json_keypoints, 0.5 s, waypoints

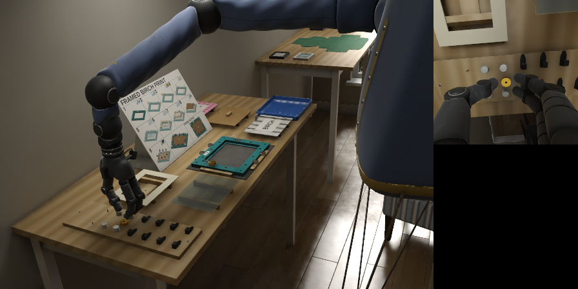R 818 59 65, -2 0 -100, -94 34 2, 30, tips 0 -27 177, 15 25 178, -15 25 178. Base. Camera 228 1042 773, 26 -87 -43, -96 -26 -6
{"arm": {"points": [820.1, 59.3, 185.2, 841.3, 50.7, 64.8, 794.6, 67.6, 65.6], "thumb": [0.0, -26.9, 176.9], "index": [15.2, 25.4, 178.3], "middle": [-15.2, 25.0, 178.4]}, "base": [0.0, 0.0, 0.000]}

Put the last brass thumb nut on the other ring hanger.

{"arm": {"points": [824.0, 69.1, 176.9, 846.2, 60.1, 56.7, 800.2, 78.3, 57.1], "thumb": [0.0, -26.8, 176.9], "index": [15.2, 25.7, 177.9], "middle": [-15.2, 24.3, 177.9]}, "base": [0.1, 0.0, 0.001]}
